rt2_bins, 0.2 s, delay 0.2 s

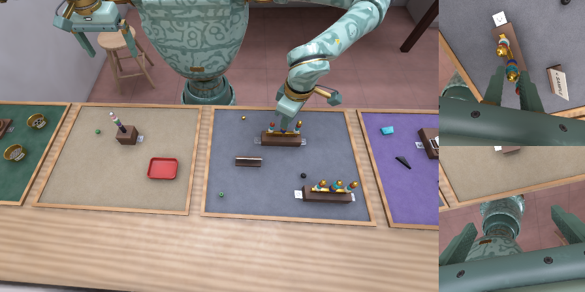R 373 -175 258, 0 0 -100, 0 -100 0, 110. L 487 313 113, -1 1 -100, 83 -55 -1, 22. Base. Camera 881 168 657, -49 -7 -87, -6 100 -5

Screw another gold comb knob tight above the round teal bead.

0 128 128 128 128 128 128 0 128 128 127 128 128 127 255 128 128 128
